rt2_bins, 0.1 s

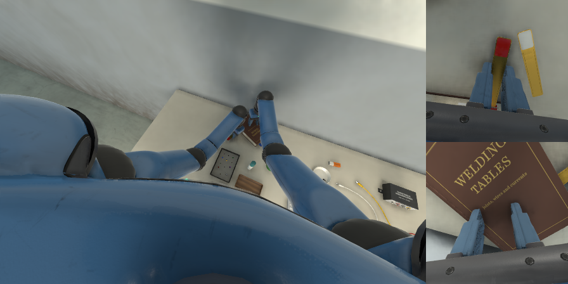R 633 -99 47, 0 0 -100, -40 92 0, 40. L 528 8 23, -1 1 -100, 59 81 0, 17. Base. Camera 84 17 816, 41 11 -90, 27 -96 0

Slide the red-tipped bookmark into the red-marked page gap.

0 128 128 128 128 128 128 147 129 128 128 128 128 128 215 128 128 128
